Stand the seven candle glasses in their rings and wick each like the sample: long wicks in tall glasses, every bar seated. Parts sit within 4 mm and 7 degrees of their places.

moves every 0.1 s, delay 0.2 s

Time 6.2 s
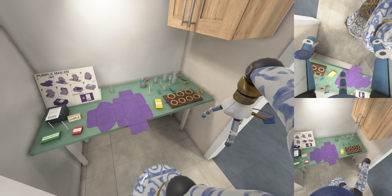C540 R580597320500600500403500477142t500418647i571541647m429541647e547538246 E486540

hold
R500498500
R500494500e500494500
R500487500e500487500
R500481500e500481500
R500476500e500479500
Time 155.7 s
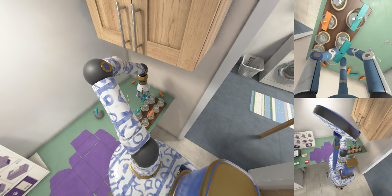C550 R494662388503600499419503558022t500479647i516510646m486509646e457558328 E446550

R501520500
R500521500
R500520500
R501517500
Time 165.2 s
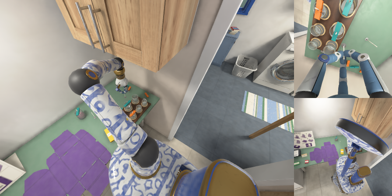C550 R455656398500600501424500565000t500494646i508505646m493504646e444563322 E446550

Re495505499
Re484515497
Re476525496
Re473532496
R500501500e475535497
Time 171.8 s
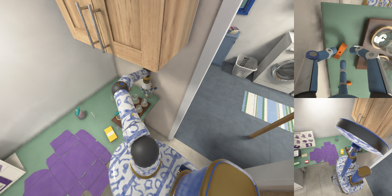C550 R499694426501600500411501454039t500473646i524514646m476514646e462609356 E446550

R500507499
hold
hold
hold
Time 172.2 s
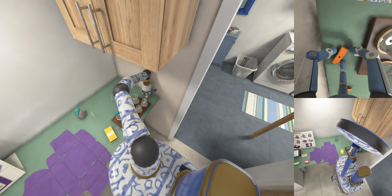C550 R499697426501600501411501454039t500473646i524514646m476514646e462611356 E446550

R500500500t500504500i496498500m503498500
hold
Rt500504500i496498500m503498500
Rt500504500i496498500m504498500
Rt500504500i496498500
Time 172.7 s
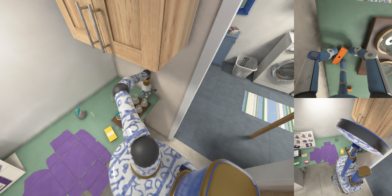C550 R499697426501600501411501454031t500477646i520512646m479512646e462611356 E446550

Rt500504500i496498500m504498500
Rt500499500i500499500m504497500
Ri501500500m504497500
Rm504497500
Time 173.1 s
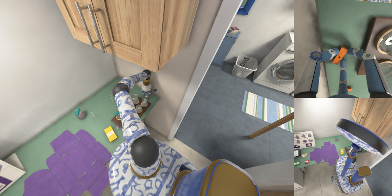C550 R499697426501600501411501454026t500479647i517511647m482511647e462611356 E446550

Rt500504499i497498499m502498499
Rt500506498i493496497m504497497
hold
R500498500t500505498i496496498
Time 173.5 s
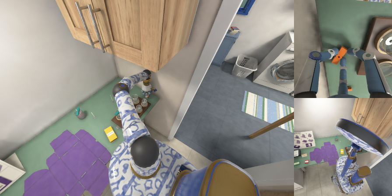C550 R499697426501600501411501454022t500479646i516510646m486509646e462611356 E446550

R500496500i499497500
R500489499500502500500m502497499
R499480497500504500500m502496499
R497468490500511500500
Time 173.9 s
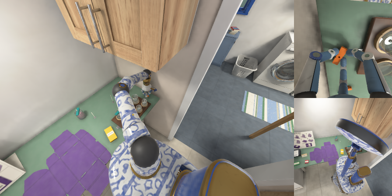C550 R499694425501600501410501456020t500479646i514509646m487509645e462609356 E446550

R494458479499523499500e477475485
R491454469499535499500e469473478
R489459461499543498500e465476473
R488468458499547498500e466481471
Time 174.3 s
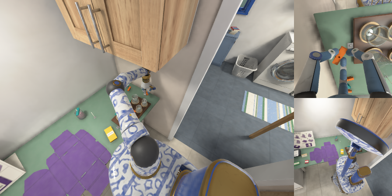C550 R496678416501600501400501491020t500479646i514509646m486509646e453600350 E446550

R488475459499546498500m501496499e469488472
R490482464499540498500
R493488474499530498500
R496494484499518499500
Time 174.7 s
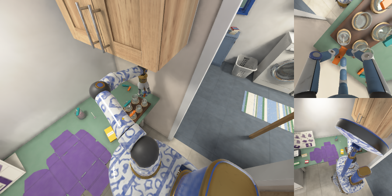C550 R492668400504600500413503549020t500479646i514509646m486509646e440593339 E446550

R498497493499508500500
hold
R500500500499500500500
hold
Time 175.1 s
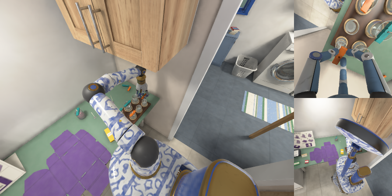C550 R491667397504600499419504559020t500479646i514509646m486509646e438592336 E446550

R501504500500500501500t500506498i500497499
R502511500502500502500
R502517500503500503500
R501519499e499509502
